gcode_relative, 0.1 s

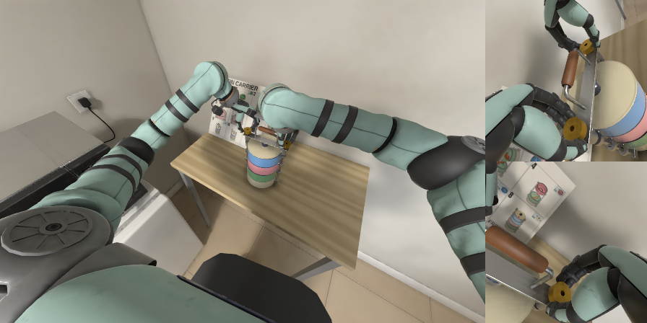R 494 34 237, 1 -1 -100, 90 -43 1, 25, tips 12 21 104, 19 58 105, 6 60 106. L 522 174 235, 0 0 -100, -53 85 0, 25, tips 13 -21 104, 20 -60 105, 6 -57 105. Base. Head 20 47. Camera 86 29 591, 61 23 -76, 34 -94 -1

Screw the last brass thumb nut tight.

T1 G91 G1 X0.5 Y0.3 Z0.1 A0.0 B0.1 C11.0 S29.3
T1 M100 (middle) 0.4 1.3 0.1
T2 G91 G1 X0.1 Y-0.3 Z0.6 A0.1 B0.2 C10.5 S29.0
T2 M100 (index) -0.1 -1.0 -0.1
T2 M100 (middle) 0.0 -1.1 -0.2
